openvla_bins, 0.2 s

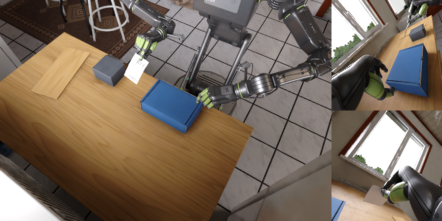R -106 -227 979, -47 88 4, -34 -14 -93, 0, tips 16 39 124, 17 49 125, 7 45 63, -10 43 56, -22 42 51. L 161 -32 913, -39 46 80, 92 16 35, 30, tips 15 -16 124, 15 -78 125, 6 -44 75, -10 -41 66, -22 -39 60. Base. Camera 918, 0 -52 -85

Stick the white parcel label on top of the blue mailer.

150 152 113 126 130 129 0 128 128 128 128 128 128 128 128 128 128 128 128 128 128 128 116 134 127 129 128 149 80 128 128 128 128 128 128 128 128 128 128 128 128 128 128 128 128 128 128
